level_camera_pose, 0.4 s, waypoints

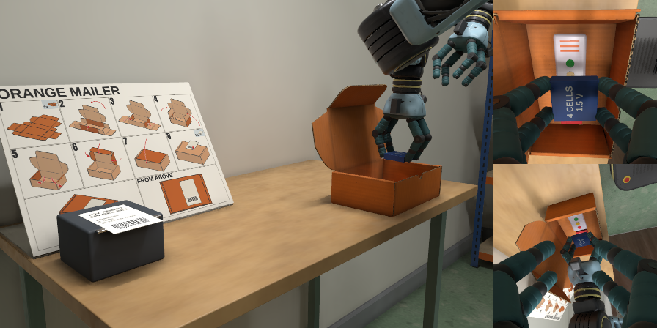R 489 5 1079, -45 87 -22, 45 0 -89, 39, tips 19 -27 131, 19 28 131, -19 27 131, -19 -28 131. L 342 171 983, -3 100 3, 69 4 -72, 43, tips 19 29 131, 19 -30 131, -19 -30 131, -19 30 131. Base. Camera 1057, 0 19 98, 100 1 0
R622501520455587478545500411039t500500500i500500500m500500500r500500500 L586543496497600503569504428043t500500500i500500500m500500500r500500500 B500500500

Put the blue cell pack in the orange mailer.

L587543498497600504569505428028t500492498i500514497m500513497r500487497
